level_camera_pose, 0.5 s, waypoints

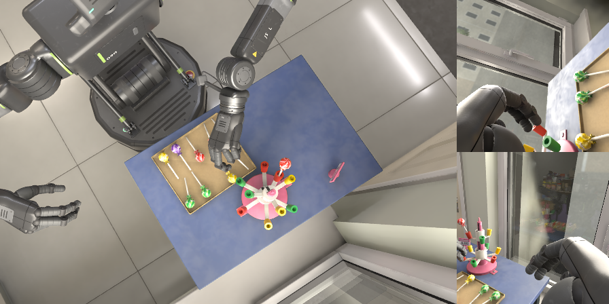R -358 836 36, 62 74 26, 68 -35 -64, 47, tips 15 16 124, 23 77 126, 7 78 125, -10 40 66, -21 39 60. L -2 975 147, 29 82 -50, 54 29 79, 35, tips 15 -22 125, 23 -71 125, 6 -72 125, -10 -40 66, -22 -39 60. Camera 1899, -1 99 16, 100 1 0
R410709259562574526568465436047t500500500i500500500m500500500r500500500l500500500 L499744287529582450554529579035t500500500i500500500m500500500r500500500l500500500

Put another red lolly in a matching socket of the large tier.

R411709259562574526568465436047 L488754290497600492571508570035
